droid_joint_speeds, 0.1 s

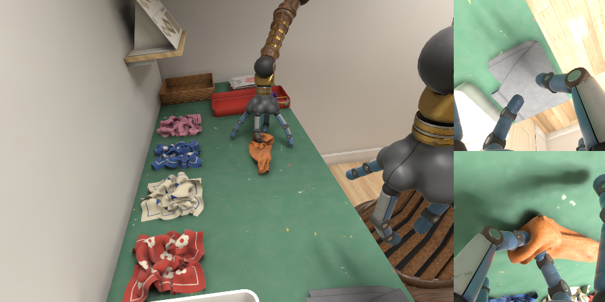R joints 48 72 -123 96 65 -44 -1, 635 -168 27, 14 25 -96, 46 84 29, 5, tips 0 -12 176, 123 0 173, 0 12 176, -126 0 173. L joints 94 65 -92 113 66 -97 32, 502 555 238, 0 0 -100, -97 -24 0, 35, tips 0 27 179, 146 0 157, 0 -27 179, -146 0 158. Torso joints 478. Base. Camera 788 893 644, -1 -85 -52, -99 7 -10

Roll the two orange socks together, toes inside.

[0.03, -0.02, 0.00, 0.02, -0.06, 0.04, 0.01, 1.00, 0.000, 0.000, 0.000, -0.016, 0.000, 0.014, 0.000, 0.000, 0.000, 0.013, 0.000, 0.003, 0.00, 0.00, 0.00, 0.00, 0.00, 0.00, 0.00, 0.82, 0.000, 0.000, 0.000, 0.000, 0.000, 0.000, 0.000, 0.000, 0.000, 0.000, 0.000, 0.000, 0.000, 0.000, 0.000, 0.00]
